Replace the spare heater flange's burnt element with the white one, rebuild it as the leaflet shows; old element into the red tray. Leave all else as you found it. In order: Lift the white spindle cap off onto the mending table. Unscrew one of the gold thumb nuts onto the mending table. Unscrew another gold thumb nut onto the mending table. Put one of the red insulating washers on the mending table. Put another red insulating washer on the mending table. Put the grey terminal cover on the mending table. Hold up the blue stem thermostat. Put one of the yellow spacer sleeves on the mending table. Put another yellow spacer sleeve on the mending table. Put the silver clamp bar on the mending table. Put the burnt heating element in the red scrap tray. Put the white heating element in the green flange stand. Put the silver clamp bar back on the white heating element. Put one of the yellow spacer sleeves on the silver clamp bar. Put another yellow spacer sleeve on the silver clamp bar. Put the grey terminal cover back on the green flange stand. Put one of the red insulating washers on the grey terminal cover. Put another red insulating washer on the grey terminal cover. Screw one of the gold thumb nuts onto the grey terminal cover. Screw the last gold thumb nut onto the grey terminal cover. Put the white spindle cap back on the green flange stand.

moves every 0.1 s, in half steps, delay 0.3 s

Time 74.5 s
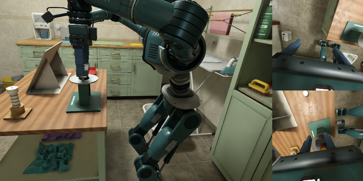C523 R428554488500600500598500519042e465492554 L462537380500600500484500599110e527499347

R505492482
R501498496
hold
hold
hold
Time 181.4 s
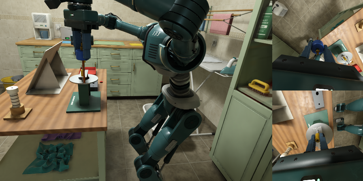C523 R432551479500600500598500519015e459504549 L462528380500600500427500568039e526494350

R507544594
R506550599e538524586
R506552597
R508554596
R507558594
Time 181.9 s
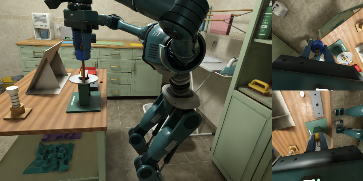C523 R433556498500600500598500519015e466509568 L462528380500600500427500568039e526494350

R505560593
R506562591
R506564591
R505566587
R506570584
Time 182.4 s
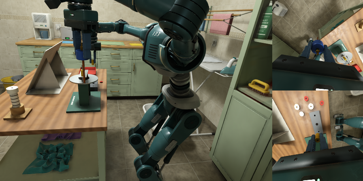C523 R434572524500600500598500519015e479518587 L462528380500600500427500568039e526494350

R505574580
R505580574e535516524
R504584566e526510517
R504580545e515514508
R502570525
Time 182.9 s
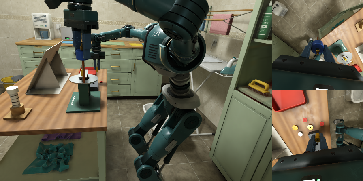C523 R435591547500600500598500519015e491525597 L462528380500600500427500568039e526494350

R501548510
R499528504500500500514
R500510500
hold
hold
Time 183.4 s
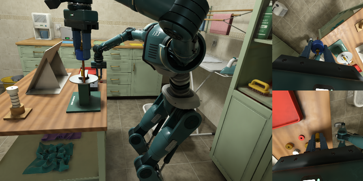C523 R436609555500600500598500519015e492528597 L462528380500600500427500568039e526494350

hold
hold
R500486500
R499468498
R498440494
R501420489
